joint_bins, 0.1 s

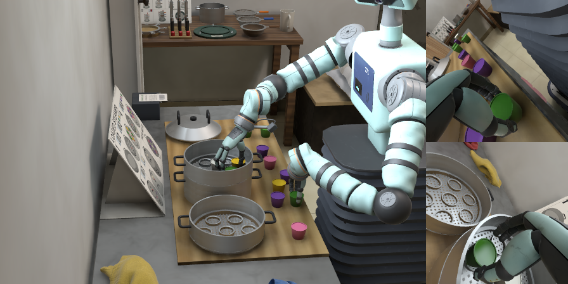R joints 64 12 -53 87 58 -93 70, 499 99 141, 0 0 -100, 86 51 0, 56, tips 13 5 105, 18 74 105, 3 73 105. L joints 20 50 -40 125 91 -79 -14, 300 127 44, -1 0 -100, 1 100 0, 37, tips 13 -12 105, 18 -63 106, 4 -62 106. Torso joints 283. Base. Camera 704 1670 999, -8 -89 -44, -100 9 1

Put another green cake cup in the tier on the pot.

128 136 133 143 139 115 134 179 128 128 128 128 128 128 128 128 128 129 129 128 129 129 128 129 73 128 124 127 128 126 128 128 131 128 128 128 128 128
